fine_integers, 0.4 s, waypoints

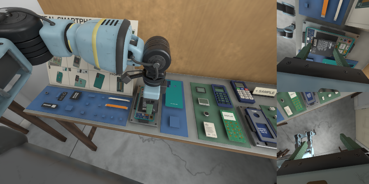R 286 -408 286, 0 0 -100, 0 -100 0, 110. L 477 49 46, 0 0 -100, 99 11 0, 73. Base. Head 16 50. Camera 214 21 418, 62 18 -77, 27 -96 0
28613,-40818,28595,-31409,9,-11,11000,47716,4914,4630,-20952,-23394,10,7343,0,0,0,2786,8720

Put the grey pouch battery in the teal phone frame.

28624,-40830,28578,-31417,9,-9,11000,48247,6392,3787,-20949,-23375,-6,7134,-5,-6,-1,2784,8722
